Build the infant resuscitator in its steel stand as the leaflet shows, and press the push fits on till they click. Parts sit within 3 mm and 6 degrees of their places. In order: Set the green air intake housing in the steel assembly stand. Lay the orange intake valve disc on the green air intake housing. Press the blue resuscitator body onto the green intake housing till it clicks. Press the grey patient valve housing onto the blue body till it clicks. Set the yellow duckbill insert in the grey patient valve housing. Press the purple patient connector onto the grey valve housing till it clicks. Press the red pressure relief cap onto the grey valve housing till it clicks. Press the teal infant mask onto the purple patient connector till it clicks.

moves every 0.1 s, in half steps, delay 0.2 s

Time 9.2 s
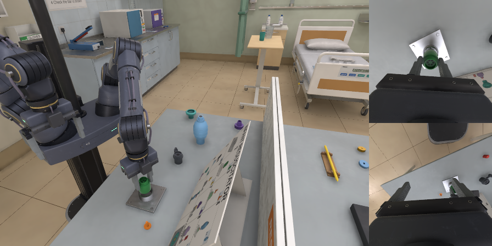C532 R406592371500600500560500580110e338505397 L459639375500600500576500566041e446543442

hold
hold
hold
hold
L500498504
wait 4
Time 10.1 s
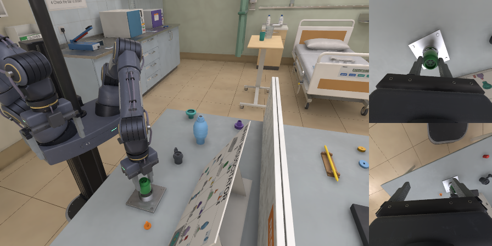C532 R406592371500600500560500580110e338505397 L459640375500600500575500566041e446543442

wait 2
L500502502
L500506502
L502508502498500500500
L502508502
L500510502
L498510502
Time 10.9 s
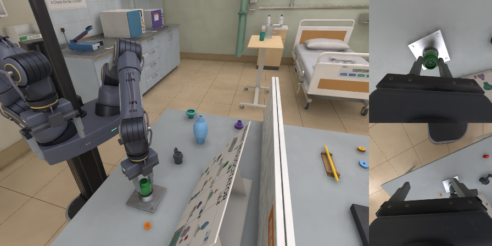C532 R406592371500600500560500580110e338505397 L459641375500600500575500566041e446543442

L500510502
L500508504
L500508504
L500510502
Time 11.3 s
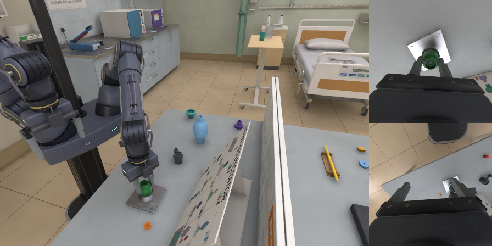C532 R406592371500600500560500580110e338505397 L460644375500600500575500566041e446545442

L500510502
L500510502
L500508502
L500504502
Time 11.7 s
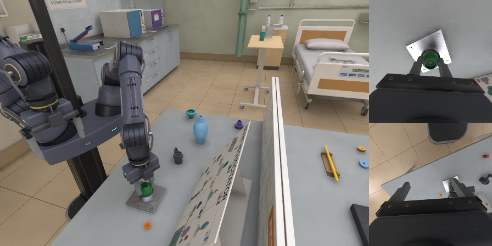C532 R406592371500600500560500580110e338505397 L460646375500600500575500566041e447546441

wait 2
R500498502500500500460 L500500502500500500517
R500498502500500500460
R500498502500500500460
R500500504500500500460
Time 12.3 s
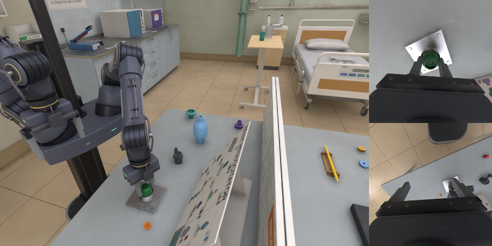C532 R406592371500600500560500580109e338505396 L460647375500600500575500566041e447546441

R500500504500500500460
R498498504500500500460
R498498502500500500465
hold
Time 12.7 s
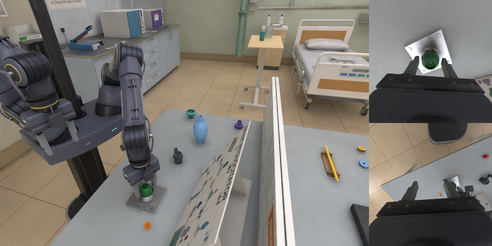C532 R407592371500600500560500580051e338505396 L460647375500600500575500566058e447547441

R500498502
hold
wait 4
R506504500 L498490504
R514512496 L498476504
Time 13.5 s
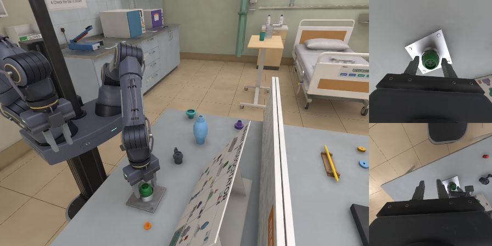C532 R406592371500600501560500580031e338505396 L460647375500600500575500566058e447547441

R530526491 L504460508
R550542483498498500500 L512450518e512472526
R566554475 L527448541500496500500
R574560473500498500500 L543454567500494500500
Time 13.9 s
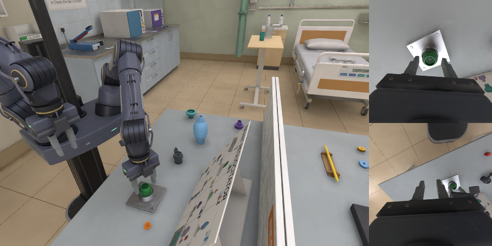C532 R413597368500600500560500580031e346506392 L460640377500600500575500566058e447542444

R577562471 L554460585500492500500
R579564471498498498500 L560464593500492500500
R577564471498498498500 L560466591500492500500
R577564471 L558468591500492500500
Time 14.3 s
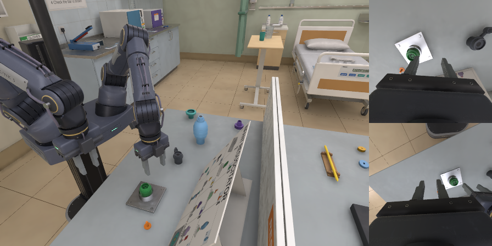C532 R429611362499600500559500581031e365513384 L471631392500600499571500570058e452531457

R577564469500496500500 L558468591502490500500
R577562469 L558468591502490500500
R577562469498498498500 L560466591502492500500
R575562471498498498500 L560466591500492500500
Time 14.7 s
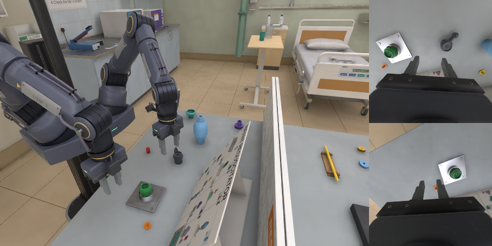C532 R445625355499600501557500582031e383525377 L484625411500600499566500575058e456524472

R568560473 L558468591500490500500
R558558477500498498500 L558468591500490500500
R544550483 L558468589502492500500
R528544489 L558468589502492500500
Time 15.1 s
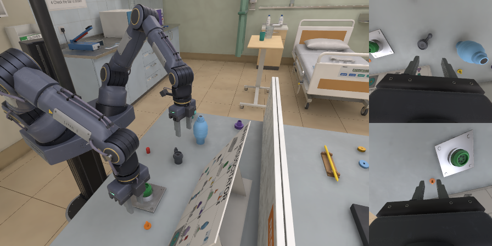C532 R460638349499600500556500583031e397540373 L497618430500600499561501579058e457519486

R516534494 L554472585500492500500
R506524498 L551476579500494500500
R500512500 L539490563502496500500
L527508545502496500500
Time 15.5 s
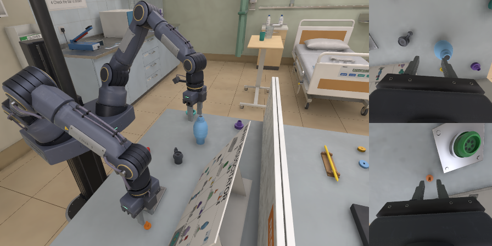C532 R465645347500600500556500583031e401547372 L508613446500600499557501582058e458517494

R498500500500498500500 L516518526
L506520512
L500514502
hold
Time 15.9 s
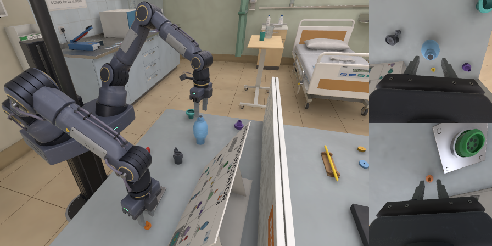C532 R465647347500600500555500583031e402548372 L513615454500600500556500583058e460519498

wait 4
R496498502 L496498498
hold
hold
hold
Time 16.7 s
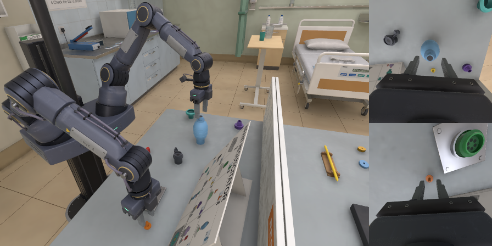C532 R464646347500600500555500583031e401548372 L513616454500600500556500583058e460519498

R498506496
R496514494
R496520494498502500500
R498518498
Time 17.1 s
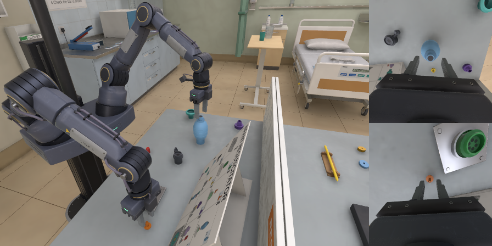C532 R464648347500600500555500583031e402549372 L513616454500600500556500583058e460519497

R498514502
R498510502
R498504500
hold
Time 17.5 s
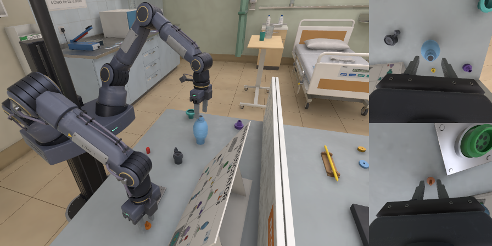C532 R464651346500600499556501583031e403550372 L513616454500600500556500583058e460519497

hold
hold
R498498502500500500477
hold
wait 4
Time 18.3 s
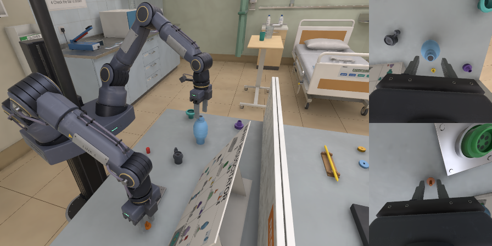C532 R464652346500600499556501583026e403551372 L513616454500600500556500583058e460519497

hold
hold
R498492500
R498478502
R496460518
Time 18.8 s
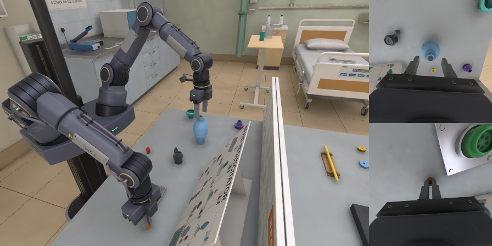C532 R464652346500600499556501583007e403550372 L513616454500600500556500583058e460519497

R491446544
R487440568
R482442584500498500500
R482448588
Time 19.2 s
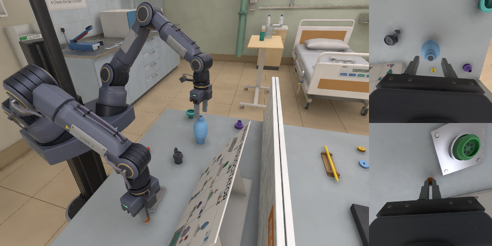C532 R463643352500600499556501583007e400541376 L513616454500600500556500583058e460519498

R485458582
R487476566
R489496550
R491508530
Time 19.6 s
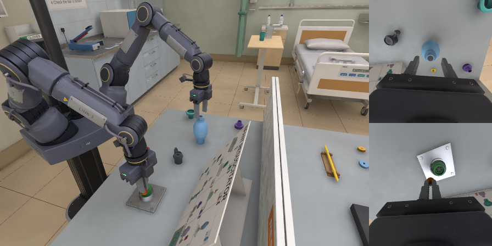C532 R461634368500600499555501583007e397531382 L513616454500600500556500583058e460519497

R496514514
R496512502
R498506500
hold
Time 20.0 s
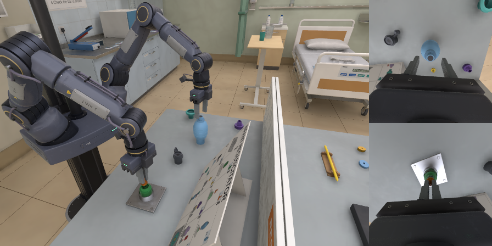C532 R459635375500600499555501583007e397529385 L513616454500600500556500583058e460519497

hold
hold
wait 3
R498502498
R498506498
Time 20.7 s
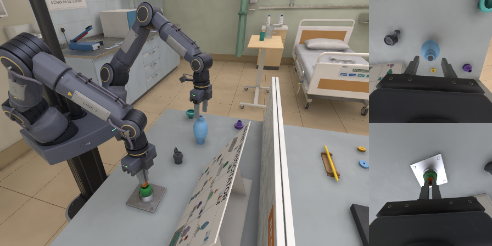C532 R459636375500600499555501583007e397530385 L513616454500600500556500583058e460519497

R500508498
R500510498
R498510500
R496508500
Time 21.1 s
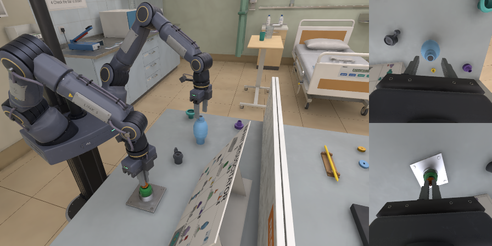C532 R460637375500600499555501583007e398531385 L513616454500600500556500583058e460519497

R498506500
R498508500
R498508500
R498506500
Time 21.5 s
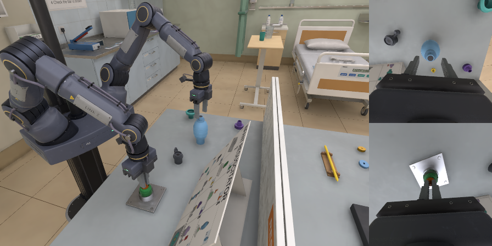C532 R460639375500600499555501583007e399532384 L513616454500600500556500583058e460519497

hold
hold
R498500502500500498517 L496508500498500500489
L496516500
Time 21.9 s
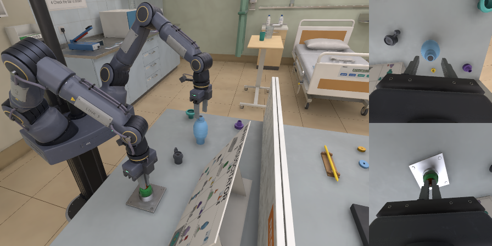C532 R460640375500600499555501583007e399532384 L513616454500600500556500583058e460519497

R498500500500500500500 L496520502
R498500500 L498520502
L498514502
L498508500
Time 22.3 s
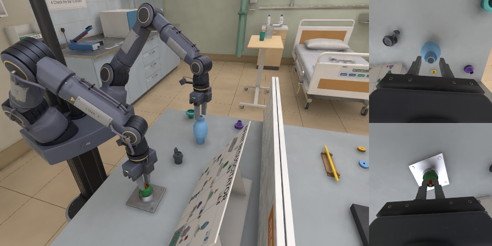C532 R460640375500600499555500583024e399532384 L513620454500600500556501583047e461520497

hold
L498500500
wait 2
R496484500 L498498502500498500460
R494466500 L496498502500498500460
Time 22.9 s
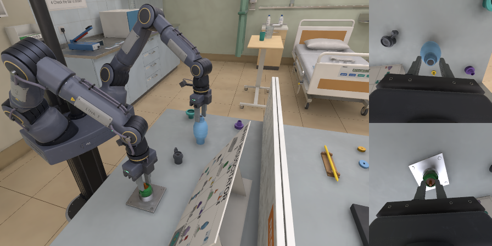C532 R460640375500600499555500583024e399532384 L513621454500600500556501583047e462520497

R478444496 L496498500500500500460
R460428491 L498498500500502498460
R444422487e432452493 L498498500500500498469
R432422487e424452495
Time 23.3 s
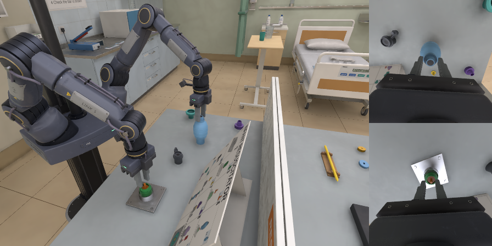C532 R457632374500600499555500583024e392525385 L513622454500600500555501583024e462520497

R428422485 L498498500500500500500
R426420485502500502500 L498496500
R426420485 L498484500
R428424487 L494470496
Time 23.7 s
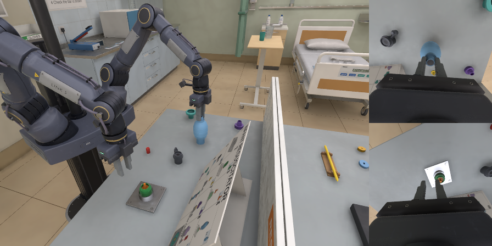C532 R445617372501600499555500583024e379517385 L513621454500600500555500583023e462520497

R428424485500500500500 L484456480500502500500
R426422485 L473446461500504500500
R428424487 L457450439500506500500
R430424487 L447462423500508500500
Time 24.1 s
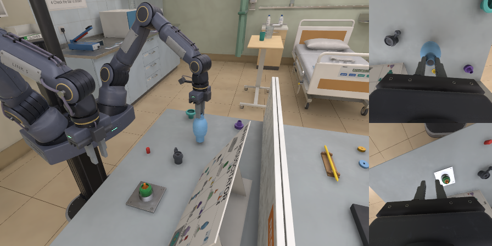C532 R428599368500600500555500583024e356508389 L511615451500600500556500583023e458517497

R438434487 L444472417500508500500
R446442487 L442478413500508500500
R456452491 L440482413500508500500
R464462493 L440482413500508500500
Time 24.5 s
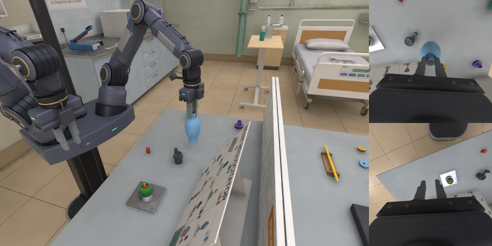C532 R414584365500600500555500583024e342505395 L500607435500600500560500580023e455516490

R474474496 L440482415498508500500
R484482498 L440484413498510500500
L440484413500510500500
R498496502 L440482413500508500500
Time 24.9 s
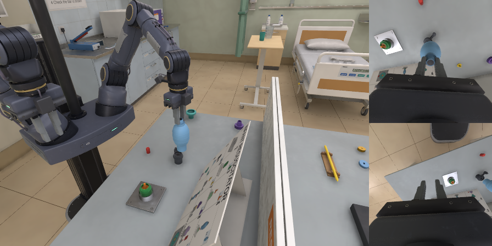C532 R408577363500600500555500583024e338505397 L489604419500600500565500576023e453517482

L440482413500508500500
L442484415498508500500e489524442
L442484417498508500500
L443484419498508500500
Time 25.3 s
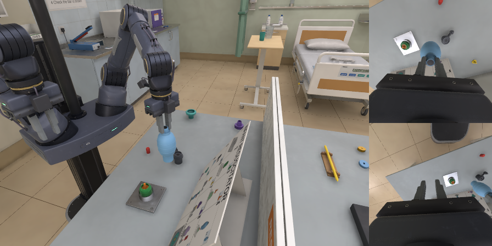C532 R407576363500600500555500583024e337505397 L477601400500600500569500572023e449520470

L447488425500506500500
L457496437500506500500
L467508451
L477516470498502500500
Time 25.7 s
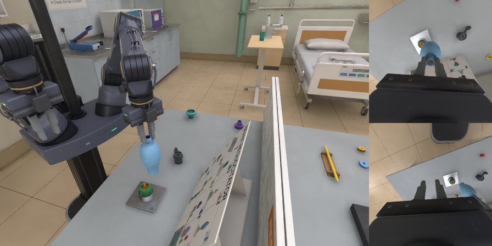C532 R407576363500600500555500583024e337505397 L464598381500600500574500568023e444527455

L488518486
L496516496
hold
hold
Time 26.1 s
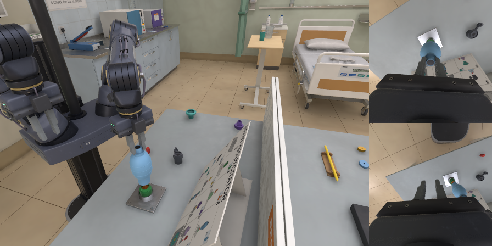C532 R407576363500600500555500583024e337505397 L460601374500600500575500567023e443530450

L500498504
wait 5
R500498504 L500498506
hold
L502498504
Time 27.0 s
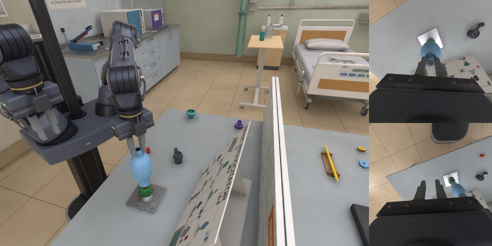C532 R407576363500600500555500583024e337505397 L460602375500600500575500567023e443530451

hold
hold
hold
hold
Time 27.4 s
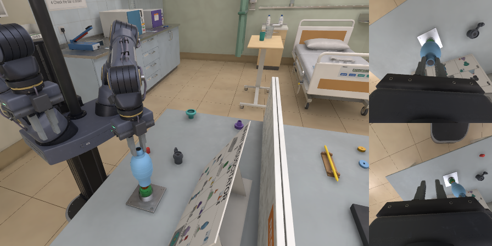C532 R407576363500600500555500583024e337505397 L460602375500600500575500567023e443530451

hold
L496504504
L494510504502500502500
L496518504
L498524504
L498524504
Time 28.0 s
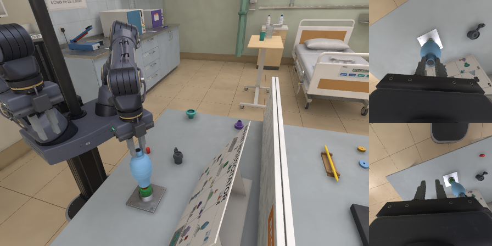C532 R407576363500600500555500583024e337505397 L459605375499600500575500567023e443531450

L500516504
L500508504
hold
hold
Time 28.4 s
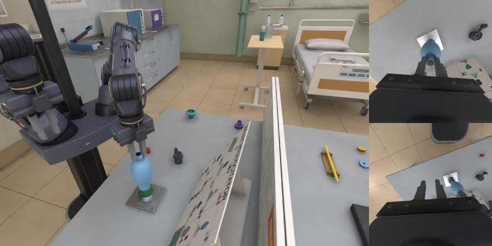C532 R407576363500600500555500583024e337504397 L459608375499600500575501567023e443531450

L500498502
L500490502500502500500
R500498504 L500478502
L500470502498500500500
L500472502
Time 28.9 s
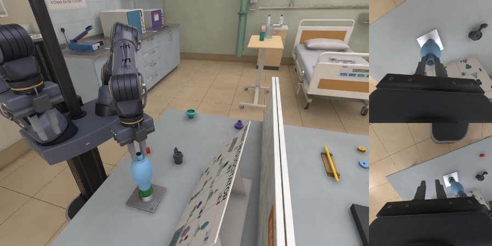C532 R407576363500600500555500583024e337505397 L459607375499600500575500566023e443531450

L500482504
hold
L500496502
hold
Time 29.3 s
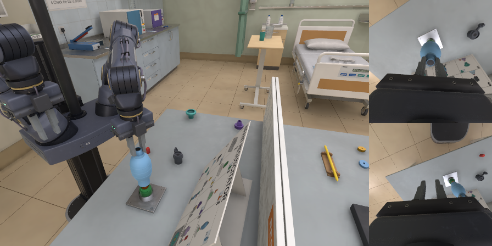C532 R407576363500600500555500583024e337505397 L460602375499600500575501566023e443530451

hold
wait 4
L498506504
L498514506
L498520506
